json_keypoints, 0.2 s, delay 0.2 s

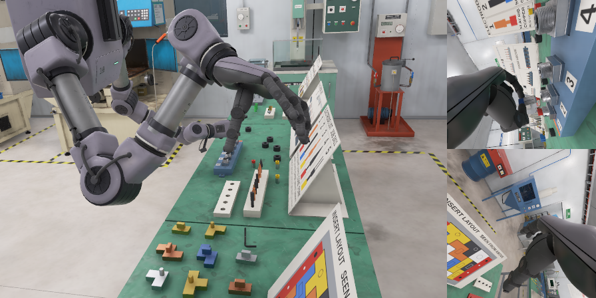R 482 -505 468, 2 -57 -82, 96 -23 19, 96, tips 15 -12 123, 26 105 124, 5 106 125, -16 106 122, -40 102 103. L 411 559 99, 33 86 -38, -94 26 -23, 3, tips 16 -32 108, 22 -56 110, 5 -45 63, -12 -43 56, -28 -41 51. Base. Camera 444 -1020 666, -5 93 -38, 100 3 -6
{"right": {"points": [479.4, -436.5, 566.1, 427.0, -492.3, 457.0, 537.8, -518.7, 478.9], "thumb": [15.0, -12.0, 123.1], "index": [25.9, 105.4, 124.4], "middle": [5.0, 106.2, 125.3], "ring": [-16.1, 106.2, 121.7], "little": [-39.7, 102.0, 103.2]}, "left": {"points": [371.3, 455.4, 144.7, 399.7, 561.9, 95.9, 421.6, 555.9, 101.2], "thumb": [15.6, -32.1, 108.2], "index": [21.7, -55.8, 109.7], "middle": [5.0, -45.1, 62.8], "ring": [-11.8, -43.4, 55.5], "little": [-27.8, -40.5, 50.9]}, "base": [0.0, 0.0, 0.000]}

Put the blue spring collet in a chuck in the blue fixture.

{"right": {"points": [479.9, -436.6, 566.5, 427.5, -492.4, 457.4, 538.2, -518.8, 479.3]}, "left": {"points": [378.1, 450.2, 136.5, 404.6, 558.0, 89.9, 423.6, 552.8, 92.9], "thumb": [17.4, -39.5, 105.4], "index": [21.6, -49.6, 105.9], "middle": [5.0, -44.9, 63.2], "ring": [-11.6, -43.4, 55.5], "little": [-27.6, -40.6, 50.9]}}
